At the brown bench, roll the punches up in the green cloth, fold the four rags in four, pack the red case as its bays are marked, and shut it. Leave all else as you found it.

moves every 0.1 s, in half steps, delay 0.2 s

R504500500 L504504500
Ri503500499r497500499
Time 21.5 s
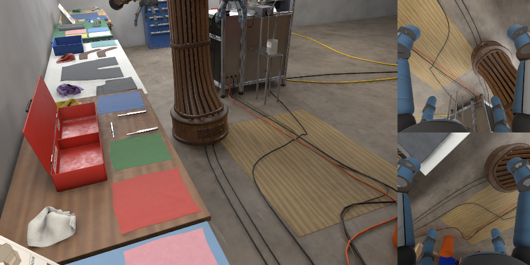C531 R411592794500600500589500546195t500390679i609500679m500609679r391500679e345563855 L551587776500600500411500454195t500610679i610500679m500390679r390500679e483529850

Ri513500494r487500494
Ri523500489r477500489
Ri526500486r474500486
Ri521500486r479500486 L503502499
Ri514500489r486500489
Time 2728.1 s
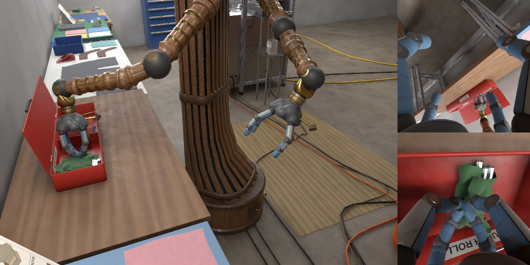C531 R364676512511595470456477413005t500486676i510500673m500510674r491500673e457584526 L558651490443581485529502404159t500589679i590500679m500410679r410500679e594571603

R499498502493500497500t500512493i487500492m500485491r513500492
R499498502t500508495i492500495m500490494r508500495
Rt500499500i503500502m500502501r497500502
R499496502t500494502i511500505m500510504r489500505
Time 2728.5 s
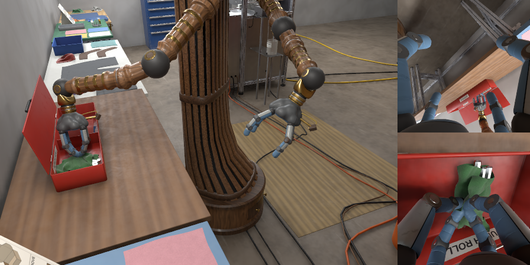C531 R365676512513593465456474414005t500486676i510500673m500510674r490500673e456583527 L558651490443581485529502404159t500589679i590500679m500410679r410500679e594571603

R499496502t500494502i512500505m500510504r488500505
Rt500494502m500508503r490500504
Rt500496501i506500502m500505502
Rt500497500m500504501r497500501
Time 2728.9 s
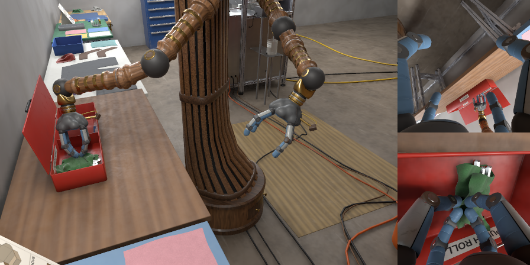C531 R364675512513593465456474414018t500480678i518500677m500518677r482500677e455583527 L558651490443581485529502404159t500589679i590500679m500410679r410500679e594571603

R501496503i502500500r498500500
hold
Rt500498500i502500500m500503500r497500500
Ri502500500
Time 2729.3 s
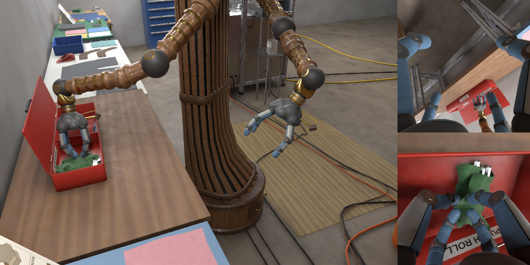C531 R365675512513593465456474414028t500476679i524500679m500523679r477500679e456583527 L558651490443581485529502404159t500589679i590500679m500410679r410500679e594571603

R499498502i502500500r498500500
hold
Rt500497500i503500500m500503500r497500500
R499498502
Rm500502500
R499496502
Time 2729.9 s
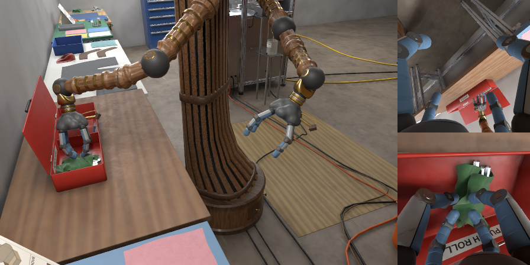C531 R365675512513593465456474414035t500473679i527500679m500527679r473500679e456583527 L558651490443581485529502404159t500589679i590500679m500410679r410500679e594571603

Rt500499500i502500500m500502500r498500500
R501494503
R500490504t500498500i503500500m500503500r497500500
R499488504t500498500m500502500r498500500
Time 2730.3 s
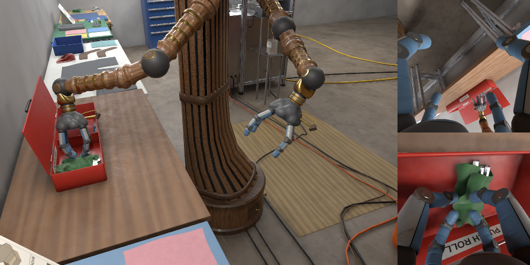C531 R365674511513593465456474414039t500471679i529500679m500529679r471500679e456583527 L558651490443581485529502404159t500589679i590500679m500410679r410500679e594571603

R498488506t500497500i503500500m500502500r498500500
R500490506m500502500r498500500
R500488504t500498500i502500500m500502500r498500500
R499484502504500501500e502490490
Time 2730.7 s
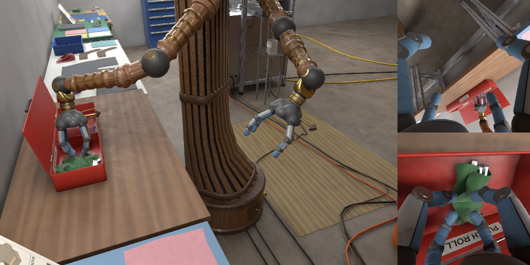C531 R364672512513593465456474414044t500468679i532500679m500532679r468500679e456583526 L558651490443581485529502404159t500589679i590500679m500410679r410500679e594571603

R500482500509500504500t500499500i501500500m500502500r498500500
R503480499511500504500t500499500i501500500m500501500r499500500
R503480499511500504500t500498500i502500500m500501500r499500500
R503480499509498504500m500501500r499500500
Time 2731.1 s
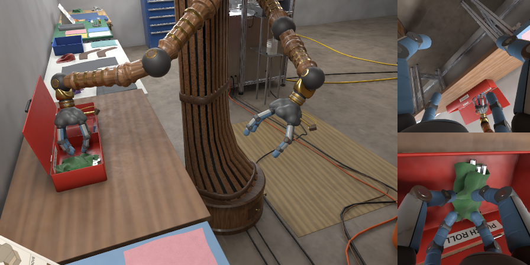C531 R364669512511594469456477413048t500467679i533500679m500534679r466500679e457581524 L558651490443581485529502404159t500589679i590500679m500410679r410500679e594571603

R502482501509500504500i501500500
R502490501506500502500
hold
hold
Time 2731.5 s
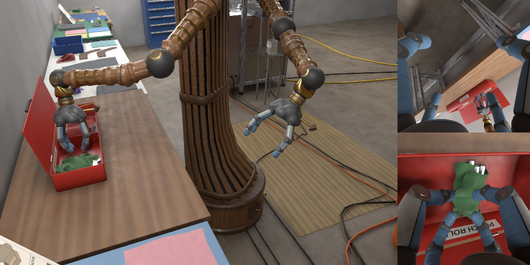C531 R365665511509597476457482412050t500465679i535500679m500535679r465500679e461581520 L558651490443581485529502404159t500589679i590500679m500410679r410500679e594571603

R499498504
R499496504502500501500i501500500m500501500r499500500
R499490502506500502500
R503484499507500503500t500498500i502500500m500502500r498500500
R507480494509500504500
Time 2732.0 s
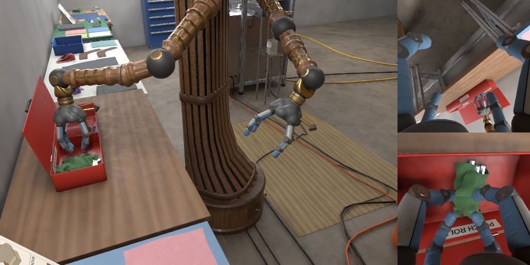C531 R365665512508597477457483411051t500465679i535500679m500535679r465500679e462581520 L558651490443581485529502404159t500589679i590500679m500410679r410500679e594571603

R509480488511500506500t500497500i502500500m500502500r498500500
R509480488511500506500i502500500m500502500r498500500
R509480488509500505500t500498500i503500500m500503500r497500500
R509480488509500505500t500498500m500503500
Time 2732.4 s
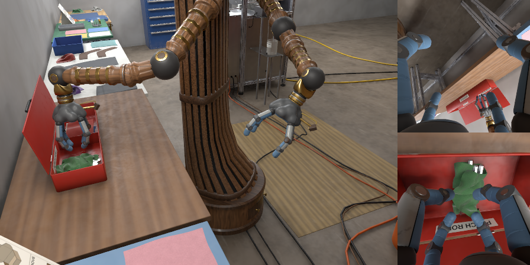C531 R366661510505599485458488410055t500462679i537500679m500537679r463500679e466582517 L558651490443581485529502404159t500589679i590500679m500410679r410500679e594571603

R509480488511500506500t500498500i503500500m500503500r497500500e522494482
R509480488511500506500t500498500m500503500r497500500
R509478488511500506500t500498500i502500500
R509480486511500506500t500497500i503500500m500502500r497500500
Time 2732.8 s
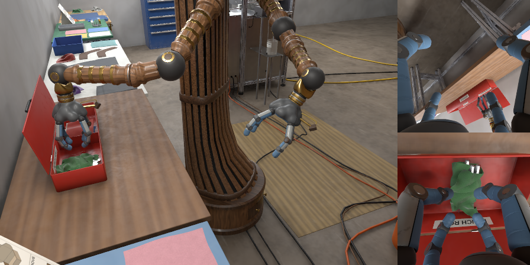C531 R368657507500600492458493409061t500460679i540500679m500540679r460500679e471581513 L558651490443581485529502404159t500589679i590500679m500410679r410500679e594572603

R509480488511500506500m500502500
R509480488509500505500t500497500i503500500m500503500r497500500
R509480488509500505500
R511484483509500505500t500497500i503500500m500504500r497500500
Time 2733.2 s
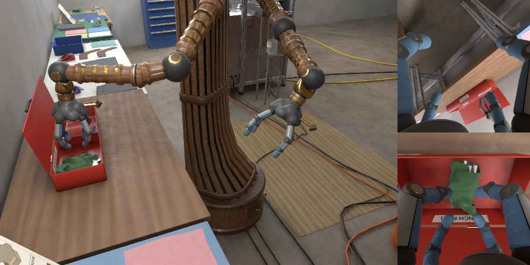C531 R370653504495600500458498409067t500457679i543500679m500543679r457500679e477582511 L558651490443581485529502404159t500589679i590500679m500410679r410500679e594572603

R514488480510500508500
R515490478510500508500t500496500i504500500m500504500r496500500
R515490476510498508500t500498500m500502500r498500500
R515490478508498507500t500496500i505500500m500504500r496500500
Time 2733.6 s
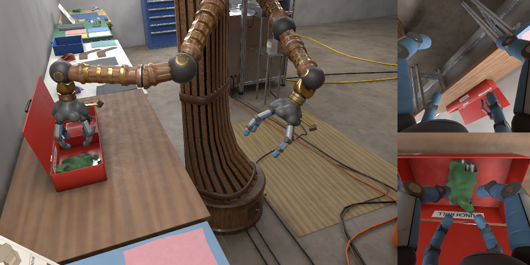C531 R373650499490599507458502409074t500454679i546500679m500547679r454500679e482582509 L558651490443581485529502404159t500589679i590500679m500410679r410500679e594572603

R515490478508500507500t500498500i502500500m500502500
R515490478508500507500t500495500i504500500m500505500r495500500
R515490476507498509500t500498500i502500500m500502500r498500500
R515490478509498510500t500496500i505500500m500505500r495500500
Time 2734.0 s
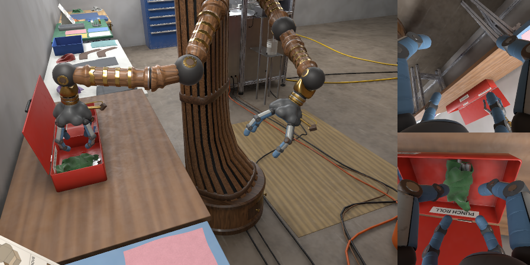C531 R376648494484598513459506409081t500450679i550500679m500550679r450500679e488584507 L558651490443581485529502404159t500589679i590500679m500410679r410500679e594572603

R515490478510500508500t500498500i503500500m500502500r498500500e520496492
R515490478508500507500t500495500i505500500m500505500r495500500
R515488476508498507500t500498500i502500500m500502500r498500500
R515490478510498508500t500495500i505500500m500505500r495500500
